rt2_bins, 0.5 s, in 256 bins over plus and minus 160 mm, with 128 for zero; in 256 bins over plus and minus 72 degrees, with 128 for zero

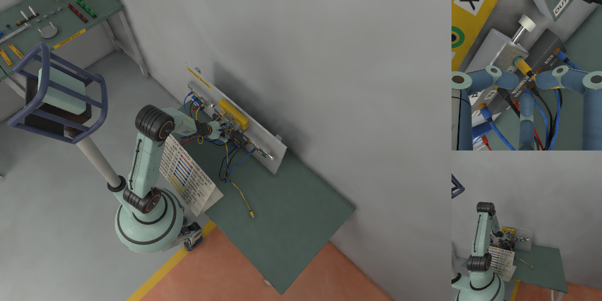R 518 54 988, 69 -13 -71, -72 -16 -67, 24, tips 0 -20 133, 17 10 132, -17 10 132. Base. Camera 39 -494 2278, 28 32 -90, 73 -68 -2

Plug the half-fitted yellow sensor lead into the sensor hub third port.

0 124 129 133 128 128 128 213 128 128 128 128 128 128 128 128 128 128 128 128
